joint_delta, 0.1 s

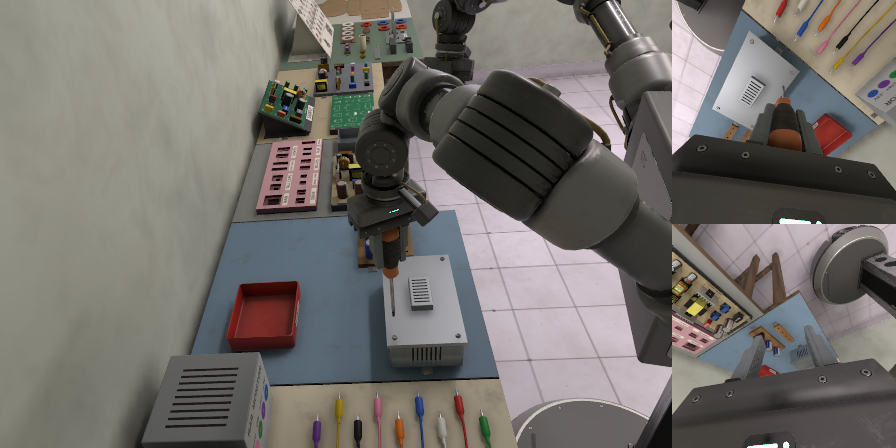R joints -33 125 40 100 -69 43 49, 478 -412 233, 4 34 -94, -99 12 0, 55. L joints 133 13 -118 99 -67 39 121, 506 121 236, -1 0 -100, 80 61 -1, 29. Torso joints 626. Camera 372 720 782, 27 -74 -61, -96 -27 -10

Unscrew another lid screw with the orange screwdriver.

L513460472477544518243471
